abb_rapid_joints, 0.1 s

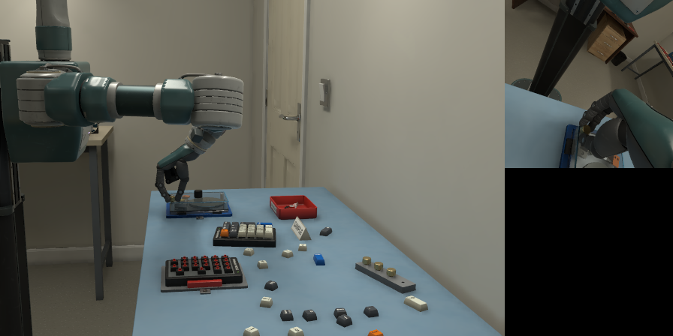R joints 91 20 -103 109 -56 71 97, 306 65 903, 0 -1 -100, -95 30 0, 7, tips 14 35 124, 24 57 126, 6 57 125, -10 42 56, -22 41 51. Torso joints 665. Base. Camera 297 -1285 1246, 15 97 -20, 99 -15 1
MoveAbsJ [90.7,19.8,-102.5,109.3,-56.0,70.7,97.0], vmax, fine, tool0;
g_MoveTo 7.2;
Set_thumb [14.0,34.8,124.2];
Set_index [24.0,56.8,125.7];
Set_middle [6.2,57.2,125.4];
Set_ring [-10.2,42.0,56.5];
Set_little [-21.8,41.2,51.4];
Set_torso [665.3];
Set_base [0.0,0.0,0.0];

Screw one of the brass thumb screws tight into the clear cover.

MoveAbsJ [92.6,26.7,-105.0,116.5,-60.9,55.9,116.2], vmax, fine, tool0;
g_MoveTo 0.0;
Set_thumb [16.2,45.2,120.9];
Set_index [22.1,49.1,122.8];
Set_middle [5.8,51.9,123.2];
Set_ring [-10.6,41.9,56.7];
Set_little [-21.2,40.8,51.7];
